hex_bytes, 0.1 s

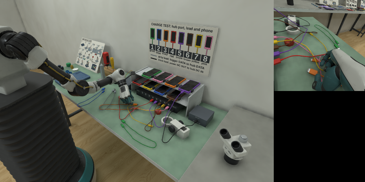R -52 669 930, 43 90 -3, -4 -1 -100, 13, tips 18 27 107, 17 67 108, 7 43 74, -10 41 65, -21 39 60. Base. Camera 1442, -2 52 85, 100 4 0

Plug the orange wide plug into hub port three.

7F87F5859800800800DE0800800800800800800800800800800800800800800800800800800
